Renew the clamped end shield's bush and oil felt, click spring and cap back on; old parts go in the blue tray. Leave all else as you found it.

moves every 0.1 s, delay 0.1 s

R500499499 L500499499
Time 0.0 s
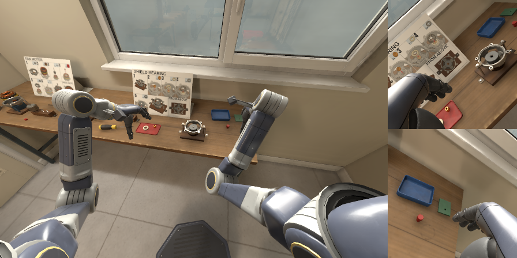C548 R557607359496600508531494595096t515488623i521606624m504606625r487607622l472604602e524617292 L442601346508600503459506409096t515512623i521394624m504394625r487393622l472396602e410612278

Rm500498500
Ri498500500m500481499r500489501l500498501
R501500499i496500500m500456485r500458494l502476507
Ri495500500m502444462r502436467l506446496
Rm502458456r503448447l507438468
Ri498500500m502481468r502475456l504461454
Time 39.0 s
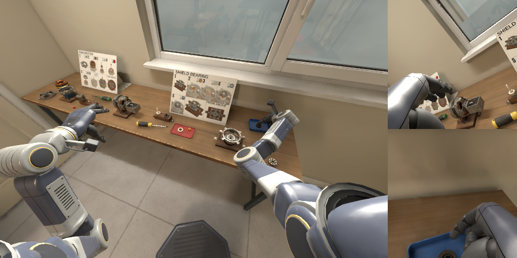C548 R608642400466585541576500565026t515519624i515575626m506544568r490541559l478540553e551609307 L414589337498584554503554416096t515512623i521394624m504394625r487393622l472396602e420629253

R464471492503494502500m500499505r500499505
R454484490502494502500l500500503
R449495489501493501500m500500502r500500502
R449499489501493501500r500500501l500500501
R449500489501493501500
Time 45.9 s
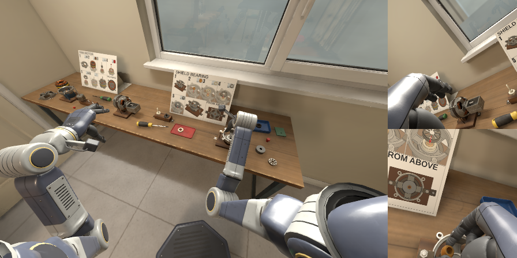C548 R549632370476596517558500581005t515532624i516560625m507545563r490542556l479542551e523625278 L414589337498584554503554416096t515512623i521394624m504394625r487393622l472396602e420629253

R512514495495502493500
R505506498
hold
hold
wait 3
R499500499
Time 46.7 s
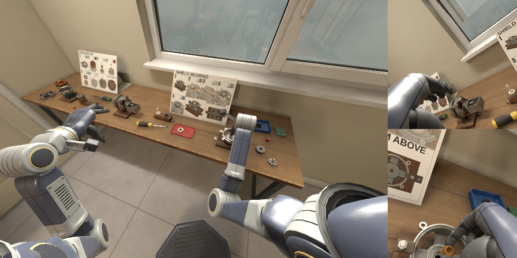C548 R554637368484598511560500580005t515532624i516560625m507545563r490542556l479542551e525626277 L414589337498584554503554416096t515512623i521394624m504394625r487393622l472396602e420629253

hold
hold
hold
R501503500e497499500
R501508500
R500510499
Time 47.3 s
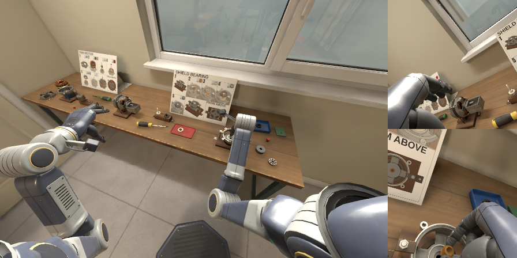C548 R553638368484598511560500580005t515532624i516560625m507545563r490542556l479542551e525626277 L414589337498584554503554416096t515512623i521394624m504394625r487393622l472396602e420629253

R500510499
R501509499
R500509499
R500508499
R501506499
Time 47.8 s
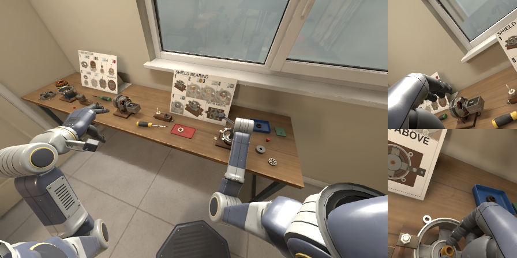C548 R553643368484598511560500580005t515532624i516560625m507545563r490542556l479542551e526628274 L414589337498584554503554416096t515512623i521394624m504394625r487393622l472396602e420629253

R501503499
Rt502508498i500492498r499501500
Ri500491497
hold
Rt502506499i501492498
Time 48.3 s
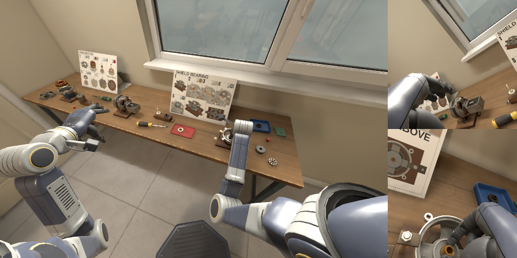C547 R554645369484598512560500580005t515533624i515561626m507545563r490543556l479542551e527628273 L414589337498584554503554416096t515512623i521394624m504394625r487393622l472396602e420629253

R500500499t500502500i500497500
Rt500499500i500501500
R500499499t500498500i500502500
R500498499t500496500i500504500
R500495499t500494500i499505500
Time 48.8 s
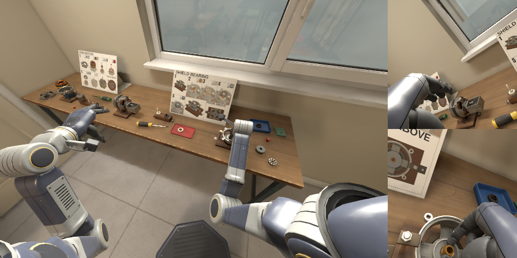C547 R553645369484598512560500580006t515533624i515562626m507545563r490543556l478542551e527628273 L414589337498584554503554416096t515512623i521394624m504394625r487393622l472396602e420629253

R500489499t500485500i499514499m500498503r501498503l500498504
R500480500501500502500m500499503r500499503l500499503
R497474500503499504500t500491500m499499507r500498506l501498506
R486475503506497508500t500497500i500502500m499500506r500500504l501499504
R474481507508495512500m500500506l500500503
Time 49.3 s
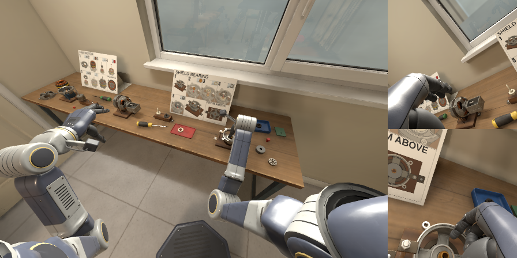C548 R553637369481597513560500580027t515518624i514576625m507544567r490541560l478540555e525626277 L414589337498584554503554416096t515512623i521394624m504394625r487393622l472396602e420629253

R465490510509495513500m500500505r500500502l500500502
R459498512509495513500m500500503r500500502l500500502
R456501513507494511500e493500493
R456500513505494509500r500500502e490497497
R455500514503494506500
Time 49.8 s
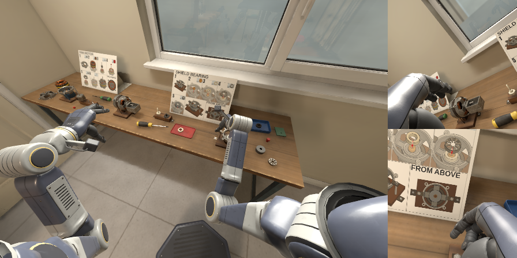C547 R532632375459588524551500586027t515517624i515576625m506543574r490541564l478539559e522626274 L414589337498584554503554416096t515512623i521394624m504394625r487393622l472396602e420629253

R454500514502494502500r500499501
R453500514500494498500r500499501
R453501514498494495500
R453503515496494491500
R454505515495494488500
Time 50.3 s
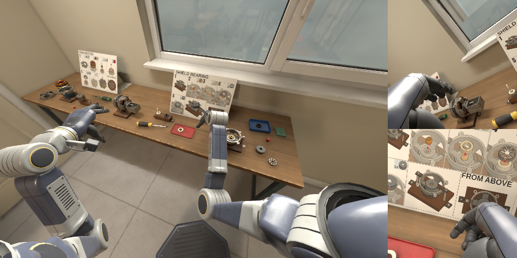C548 R505632384455587520540500591027t515517624i515576625m506543574r490540566l478539559e515621278 L414589337498584554503554416096t515512623i521394624m504394625r487393622l472396602e420629253

R457509513495495486500
R463514511496495485500
R475518508497496487500
R486519504497497490500
R495512501
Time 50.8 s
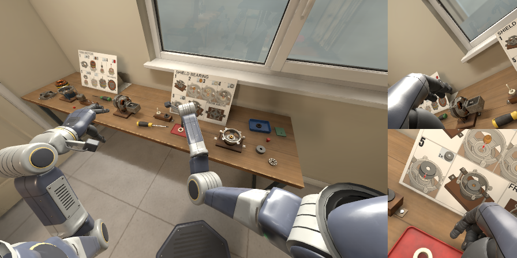C548 R485640390477597508531500595027t515517624i515576625m506543574r490540566l479539559e508611287 L414589337498584554503554416096t515512623i521394624m504394625r487393622l472396602e421629253

R500503499500499499500
hold
hold
R496506500
R491513501
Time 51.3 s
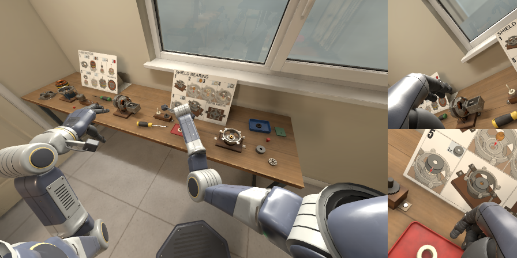C548 R483643391482598506529500596027t515517624i515576625m506543574r490540566l479539559e508610288 L414589337498584554503554416096t515512623i521394624m504394625r487393622l472396602e420629253

R490519502
R492523501
R496520500
R499515499
hold
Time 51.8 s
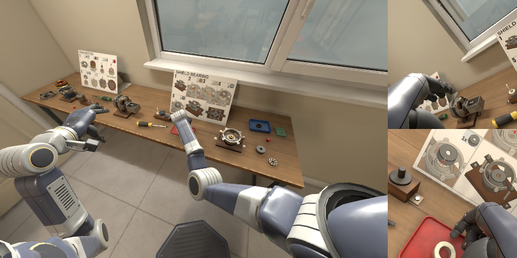C548 R478653392482598506529500596027t515517624i515576625m506543574r490540566l479539559e509609289 L414589337498584554503554416096t515512623i521394624m504394625r487393622l472396602e420629253

R501502499
R501499499
hold
Rt500504500i500496500
Rt500505500
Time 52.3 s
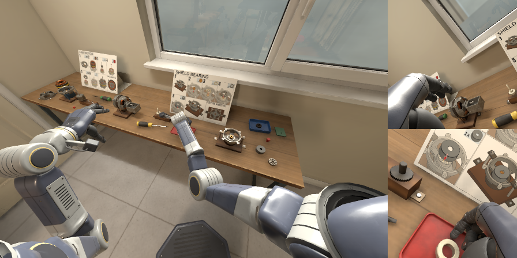C548 R478655392482598506529500596027t515517624i515576625m506543574r490540566l479539559e509610289 L414589337498584554503554416096t515512623i521394624m504394625r487393622l472396602e420629253

Ri500495500
Rt500504500i500495500
Rt500504500
Ri500495500
Rt500501500i500498500
Rt500503499i501496499m500500498r500501498l500500499
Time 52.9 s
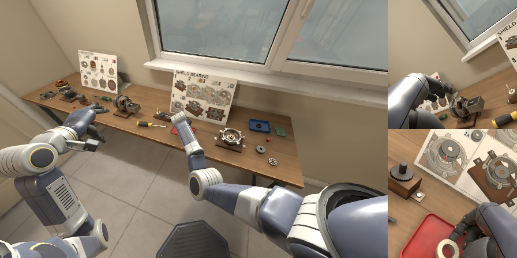C548 R478655392482598506529500596018t515523624i515570626m506543574r490540566l479539559e509610289 L414589337498584554503554416096t515512623i521394624m504394625r487393622l472396602e420629253

Rm500500497r500500497l500500497
Rt500505499i500495499m500500497
Rm500500497r500500497
Rm500500497l501501498
Rr500501498
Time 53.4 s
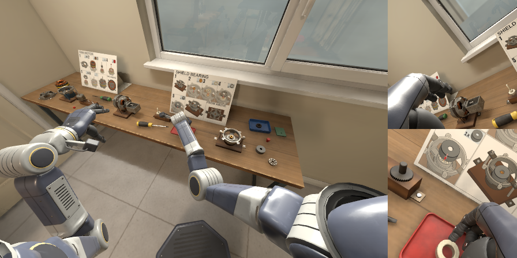C548 R478655392482598506529500596017t515524624i515569625m506544570r490540562l478539556e509610289 L414589337498584554503554416096t515512623i521394624m504394625r487393622l472396602e420629253

Ri501496499
hold
hold
R502499499
hold
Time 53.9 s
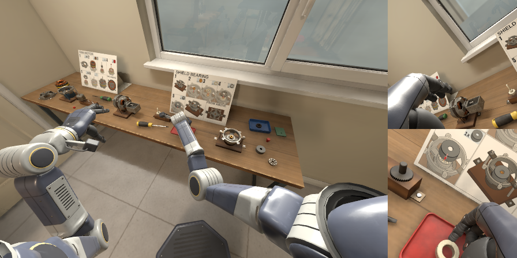C548 R478655392482598506529500596017t515524624i515568625m506544568r490541561l479540555e509610289 L414589337498584554503554416096t515512623i521394624m504394625r487393622l472396602e420629253

hold
hold
R502489499500501501500e495496500
R504478498500501502500
R510470496502502507500
R519466493504504513500
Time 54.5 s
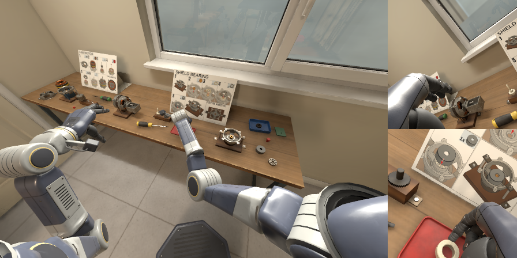C548 R479651391480598506530500595017t515524624i515568625m506544568r490541561l479540555e508609288 L414589337498584554503554416096t515512623i521394624m504394625r487393622l472396602e420629253

R528467490505505515500
R537471488505505514500
R542479486505505512500
R546486485505505511500
R547491485503505509500
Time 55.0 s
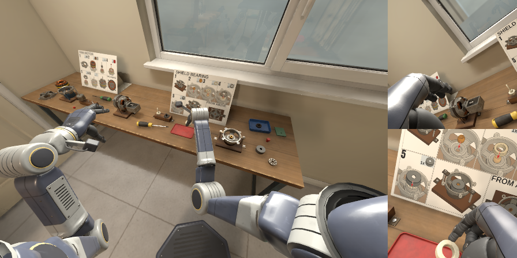C548 R494634386458589518539500592017t515524624i515568625m506544568r490541561l479540555e512618280 L414589337498584554503554416096t515512623i521394624m504394625r487393622l472396602e420629253

R548495485502505506500
R547498485501505502500
R547499485499506499500t501505500e509507494
R546499485497506496500
R545500485496505493500
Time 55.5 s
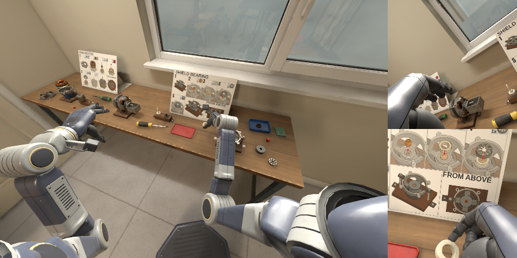C548 R520631379453584526548500588017t515524624i515568625m506544568r490541561l479540555e520625274 L414589337498584554503554416096t515512623i521394624m504394625r487393622l472396602e420629253

R545500486494505491500
R544499486493505489500
R542500487492505487500
R539504488491505487500
R528510492492504489500
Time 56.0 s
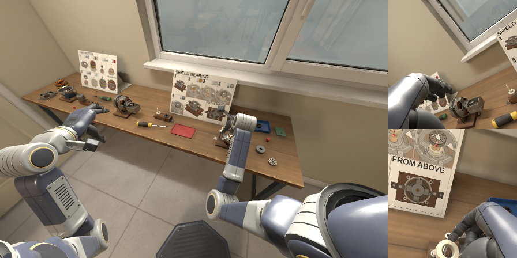C548 R545632371472594519557500582017t515524625i515569625m506544568r490541561l479540555e524626276 L414589337498584554503554416096t515512623i521394624m504394625r487393622l472396602e420629253

R515514495494503492500
R506510497497502496500
hold
R500500499500500499500
hold
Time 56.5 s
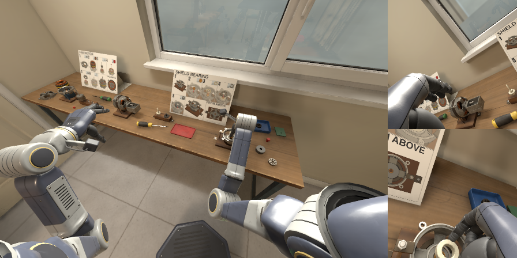C548 R554637368484598512561500579016t515525625i515569625m506544568r490541561l479540555e525626277 L414589337498584554503554416096t515512623i521394624m504394625r487393622l472396602e420629253

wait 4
R500500499
hold
hold
hold
R501505499
R500510499
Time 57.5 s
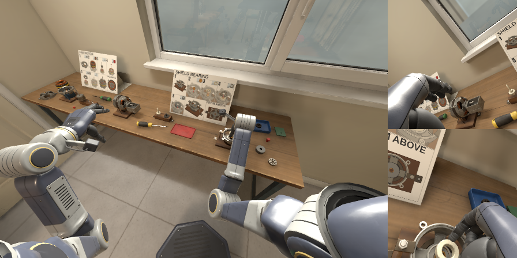C548 R554637368485598512561500580016t515525625i515569625m506544568r490541561l479540555e525626277 L414589337498584554503554416096t515512623i521394624m504394625r487393622l472396602e420629253

R500512499
R501512499
R501511499
R500509499
hold
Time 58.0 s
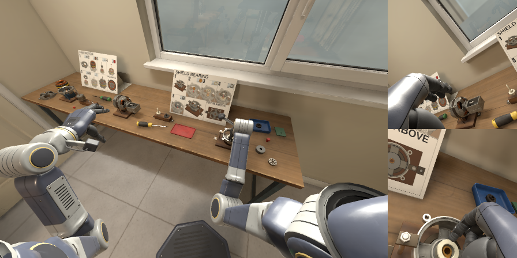C548 R554644368485598511561500580016t515525625i515569625m506544568r490541561l479540555e527628273 L414589337498584554503554416096t515512623i521394624m504394625r487393622l472396602e420629253

hold
hold
Rt500502499i500498500
Rt500499500i500499500
R501499499t500498500i500501500
R501498499t500497500i500503500
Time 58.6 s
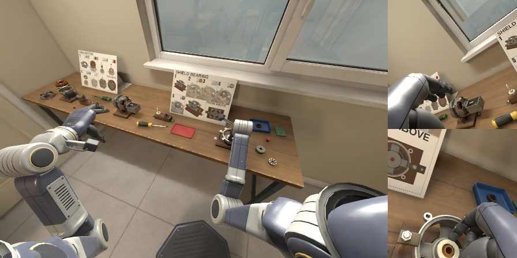C548 R554644368485598512561500580017t515524624i515569625m506544568r490541561l479540555e528629273 L414589337498584554503554416096t515512623i521394624m504394625r487393622l472396602e420629253

R500494499t500496500i500504500
R501488499500500501500t500492500i500508500m500500502r500500501l500500501e493495507
R503479498502501502500i500506500m500500504r500500502l500500502
R507473495503502504500m500500504r500499503
R521477486506505508500m500500504r500499503l500500502
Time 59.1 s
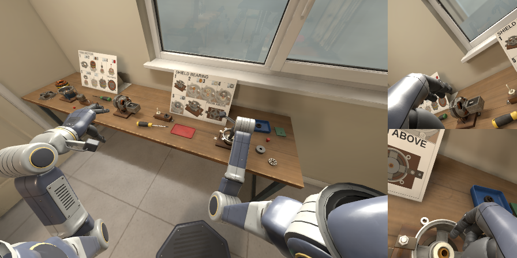C548 R554639368484598513561500579028t515517625i515577625m506543570r490541562l479540556e526627275 L414589337498584554503554416096t515512623i521394624m504394625r487393622l472396602e420629253

R534484476508507511500r500500502
R541492471508507510500r500500502l500500501
R544498470506507507500l500499501
R543501471503508504500
R542501472500508501500
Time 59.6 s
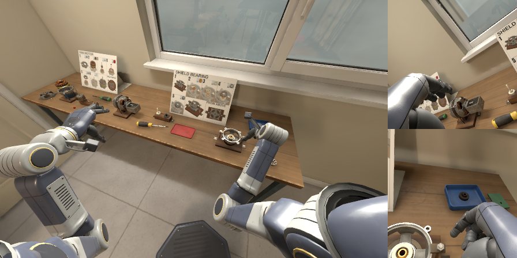C547 R571632356471592527570501571031t515515625i515578625m506543574r490540566l479540558e531630272 L414589337498584554503554416096t515512623i521394624m504394625r487393622l472396602e420629253

R541501472497508497500l500499501
R540503473493508494500e504499508
R538505475490507492500e503497512
R534508478488506491500e504498510
R529512481487506490500
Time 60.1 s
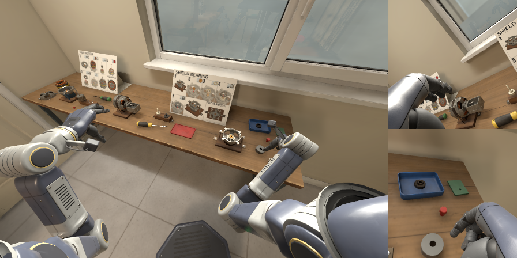C547 R594633342481595523580501560031t515515625i515578625m506543574r490540566l478539559e535630274 L414589337498584554503554416096t515512623i521394624m504394625r487393622l472396602e420629253

R524516484487506490500
R516519490488505491500
R509519495490504493500
R503512498494502496500
hold
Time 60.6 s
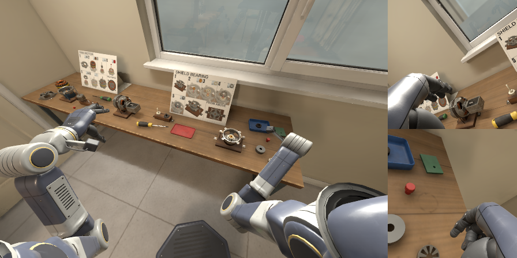C547 R606643334499600502586500552031t515515625i515578625m506543574r490540566l478539559e537631273 L414589337498584554503554416096t515512623i521394624m504394625r487393622l472396602e420629253

hold
hold
R499507500
R497516502
R497522503
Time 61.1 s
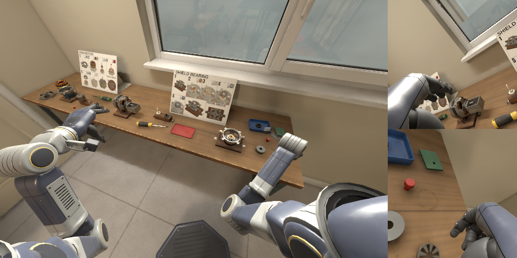C547 R606645334500600500586500551031t515515625i515578625m506543574r490540566l478539559e537631271 L414589337498584554503554416096t515512623i521394624m504394625r487393622l472396602e420629253

R497524502
R498520500
R500514500
R500507500
R500502499
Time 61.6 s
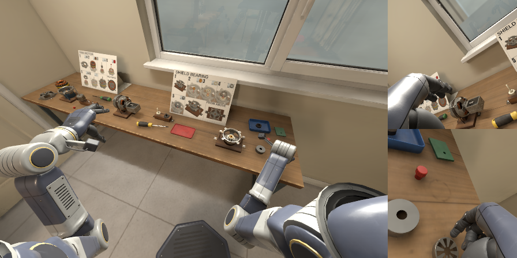C547 R605656335500600500586500551031t515515625i515578625m506543574r490540566l478539559e539634263 L414589337498584554503554416096t515512623i521394624m504394625r487393622l472396602e420629253

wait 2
Rt500505500i500495500
hold
Rt500505500
Rt500505500i500495500
hold
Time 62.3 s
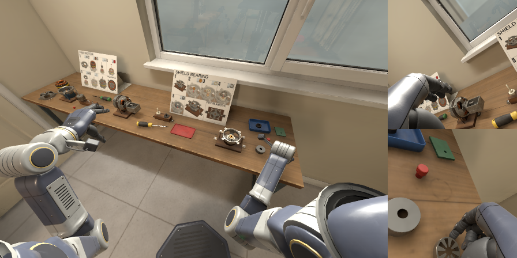C547 R605657335500600500586500551025t516519625i515574625m506543574r490540566l478539559e539634263 L414589337498584554503554416096t515512623i521394624m504394625r487393622l472396602e420629253

Rt500501500i500499500
Rt500505499i501495499m500500499r500500499l501501499
Rt500510498i501491498m500500497r500500497l501501498
Rt500512498i501489498l501501497
Rm500500497r500500497
Rt501512498i501488498m500500497r500500497l500500498
Rm500500497l500500498
Rm500500497r500500497l500500498
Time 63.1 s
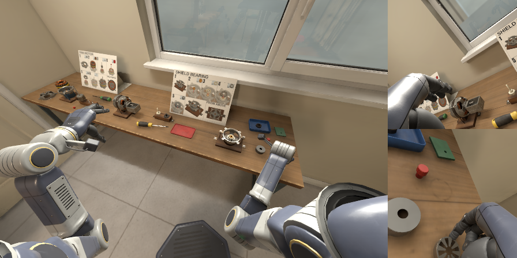C547 R605657335500600500586500551022t515521625i515572625m506543569r491540562l479540556e539634263 L414589337498584554503554416096t515512623i521394624m504394625r487393622l472396602e420629253

hold
Rm500500497r499500497l500501498
R500495499
R499486500501500501500
R497476501504499503500m500501498r500501498l500501498
R495469501509496505500
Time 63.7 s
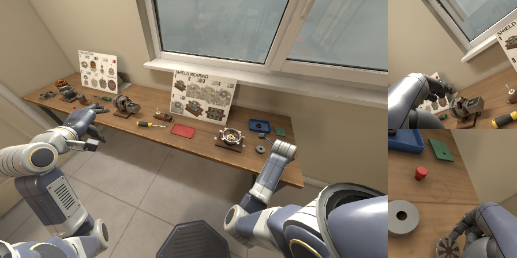C547 R604654335499600501586500551022t515521625i515572625m506544565r490540558l478541553e539633265 L414589337498584554503554416096t515512623i521394624m504394625r487393622l472396602e420629253

R490467504512494507500
R485469508513494509500m500501499r500502499
R478473513512494509500e493495513
R470477518511493508500
R464483522508493507500
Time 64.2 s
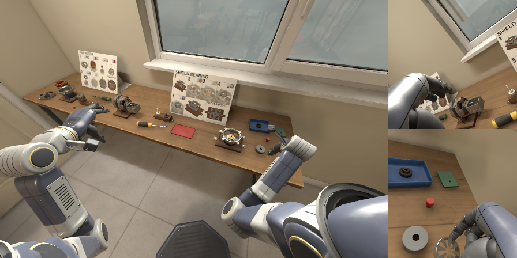C547 R597637340485597520580500559023t515521625i515572625m506545563r490542556l478542551e537632270 L414589337498584554503554416096t515512623i521394624m504394625r487393622l472396602e420629253

R463489524504493504500
R461493525501493501500
R460497526498493498500
R460499526495493495500
R460499526492493492500
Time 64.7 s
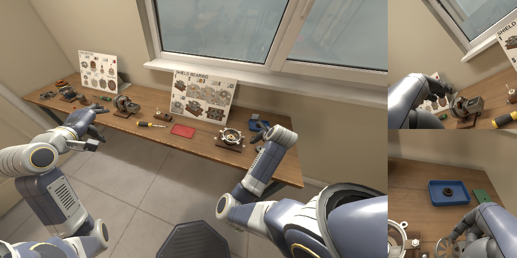C547 R575632354477594523572500570023t515521625i515572625m506545563r490542556l478542551e532630273 L414589337498584554503554416096t515512623i521394624m504394625r487393622l472396602e420629253

R461500525491493490500
R464502523491494489500
R472507518491494489500
R482513512493495490500
R490513506496497493500
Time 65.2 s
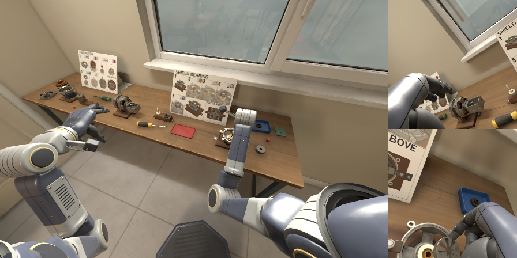C548 R556634367494600504562501578023t515521625i515572625m506545563r490542556l478542551e525624281 L414589337498584554503554416096t515512623i521394624m504394625r487393622l472396602e420629253

hold
R500501499
R501500499500500500500
hold
R501502499
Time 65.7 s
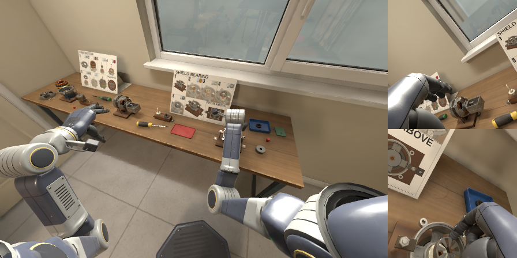C548 R553637369500600500560500580023t515521625i515572625m506545563r490542556l478542551e525625280 L414589337498584554503554416096t515512623i521394624m504394625r487393622l472396602e420629253

R500506499
R500510499
R501511499
R501511499
R500509499e498501497
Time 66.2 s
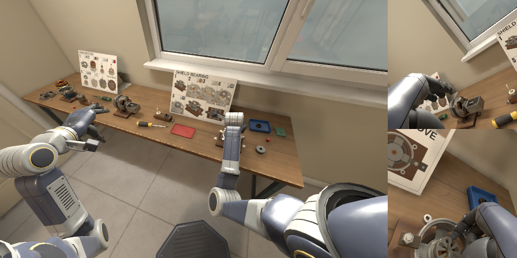C548 R553642368500600500560500580023t515521625i515572625m506545563r490542556l478542551e526626279 L414589337498584554503554416096t515512623i521394624m504394625r487393622l472396602e420629253

R500505499
R500502499
hold
hold
R501499500t500509498i501491498
R501498500t500503500i500497500
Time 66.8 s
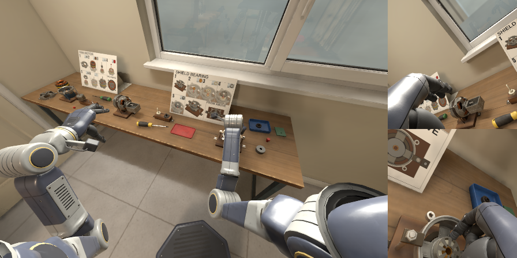C548 R553644369500600500560500580023t515521625i515572625m506545563r490542556l478542551e525626277 L414589337498584554503554416096t515512623i521394624m504394625r487393622l472396602e420629253

R501492499498500501500t500499500i500501500
R501486499497500502500t500498500i500502500
R501490500t500497500i500503500
Ri500503500
R501499499t500498500i500502500m500500501r500500501l500500501
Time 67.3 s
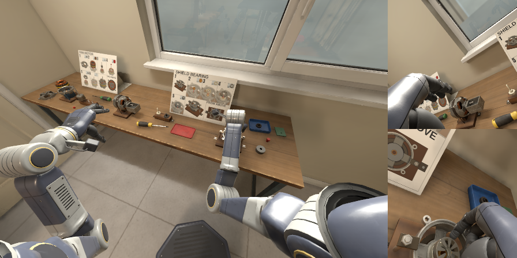C548 R553640369498600498560503580027t515518625i515575625m506545563r490542556l478542551e524624281 L414589337498584554503554416096t515512623i521394624m504394625r487393622l472396602e420629253

Rm500499505r500500503l501498503
Rt500506500i501495500m500498511r500498510l501497508
Rt500513500i501488500
Ri501488500
Rt500505499i500495499m500500501r500500501
